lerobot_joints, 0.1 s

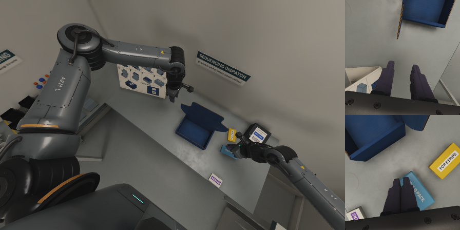R joints 72 51 -103 97 -48 -6 -117, 475 -223 922, 11 29 -95, 93 -38 0, 6. L joints 98 33 -114 90 -70 7 -123, 529 216 1052, 0 0 -100, -100 -1 0, 32. Torso joints 555. Base. Camera 209 30 1664, 33 20 -92, 53 -85 0
{"right_j1.pos": 72.4, "right_j2.pos": 50.8, "right_j3.pos": -103.2, "right_j4.pos": 96.9, "right_j5.pos": -47.8, "right_j6.pos": -6.3, "right_j7.pos": -116.6, "right_grip.pos": 6, "left_j1.pos": 98.5, "left_j2.pos": 33.3, "left_j3.pos": -114.4, "left_j4.pos": 89.8, "left_j5.pos": -70.4, "left_j6.pos": 7.3, "left_j7.pos": -123.0, "left_grip.pos": 34, "t1.pos": 555.5, "forward.pos": 0.0, "left.pos": 0.0, "turn_left.pos": 0.0}

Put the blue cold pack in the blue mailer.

{"right_j1.pos": 69.6, "right_j2.pos": 51.9, "right_j3.pos": -101.0, "right_j4.pos": 98.9, "right_j5.pos": -46.4, "right_j6.pos": -12.9, "right_j7.pos": -103.0, "right_grip.pos": 49, "left_j1.pos": 98.5, "left_j2.pos": 33.3, "left_j3.pos": -114.4, "left_j4.pos": 89.8, "left_j5.pos": -70.4, "left_j6.pos": 7.3, "left_j7.pos": -123.0, "left_grip.pos": 34, "t1.pos": 555.5, "forward.pos": 0.0, "left.pos": 0.0, "turn_left.pos": 0.0}
